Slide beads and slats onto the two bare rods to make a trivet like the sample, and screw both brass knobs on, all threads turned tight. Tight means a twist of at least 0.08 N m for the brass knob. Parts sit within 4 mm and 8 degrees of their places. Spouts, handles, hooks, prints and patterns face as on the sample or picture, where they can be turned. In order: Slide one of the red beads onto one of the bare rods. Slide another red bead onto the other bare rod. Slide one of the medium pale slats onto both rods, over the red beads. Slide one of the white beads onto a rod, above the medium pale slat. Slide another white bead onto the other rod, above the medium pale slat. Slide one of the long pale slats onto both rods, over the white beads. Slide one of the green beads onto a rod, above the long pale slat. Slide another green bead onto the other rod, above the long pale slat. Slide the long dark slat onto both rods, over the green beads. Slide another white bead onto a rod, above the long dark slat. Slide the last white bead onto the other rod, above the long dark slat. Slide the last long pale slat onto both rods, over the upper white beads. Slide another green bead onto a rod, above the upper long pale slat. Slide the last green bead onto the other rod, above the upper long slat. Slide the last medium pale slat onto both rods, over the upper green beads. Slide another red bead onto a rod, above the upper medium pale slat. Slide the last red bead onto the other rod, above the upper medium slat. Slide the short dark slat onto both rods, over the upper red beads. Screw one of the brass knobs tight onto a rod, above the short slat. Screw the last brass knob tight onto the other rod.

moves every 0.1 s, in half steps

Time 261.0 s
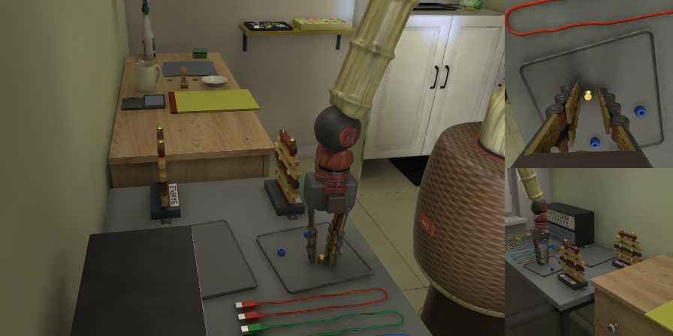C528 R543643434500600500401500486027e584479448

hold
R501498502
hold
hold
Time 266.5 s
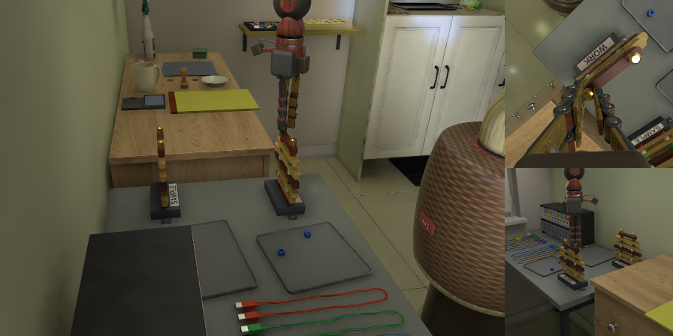C528 R525599506500600500456500410013e600459485

R502500499500558500500
R502500499500586500500
R503500497500604500500
R504500499500612500500
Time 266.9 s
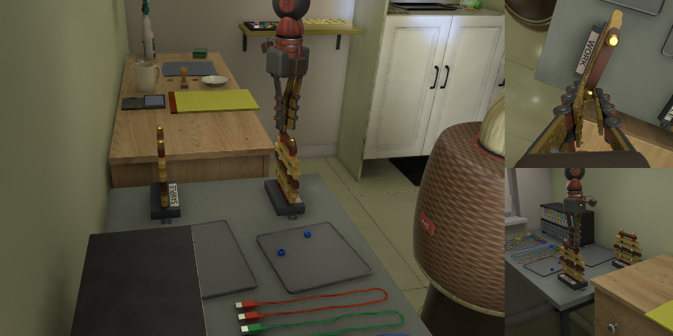C528 R525599506500600500421500439013e599460485

R504500499500614500500
R503500497500616500500
R503500497500616500500
R503500497500616500500
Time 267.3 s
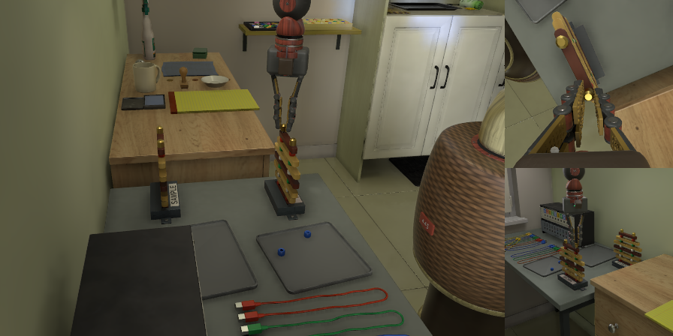C528 R525599506500600500404500528013e599460485

R503500497500616500500
R503500497500614500500
R503500497500614500500
R503500497500616500500
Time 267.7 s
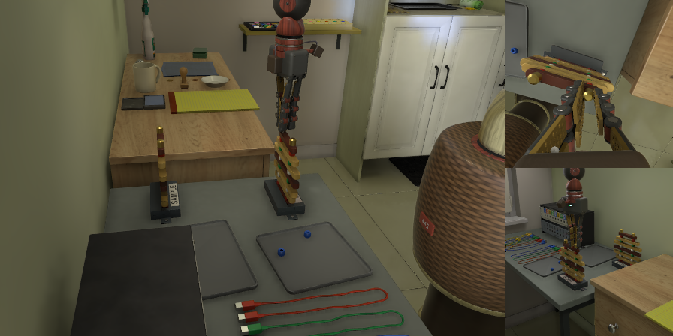C528 R525599506500600500456500590013e599460485

R503500497500616500500
R503500497500614500500
R503500497500614500500
R503500497500616500500
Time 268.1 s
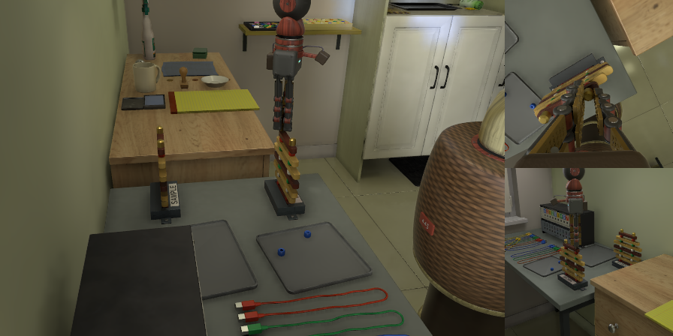C528 R525599506499600500537500593013e599460485

R503500497500616500500
R503500497500616500500
R504500499500614500500
R504500499500614500500
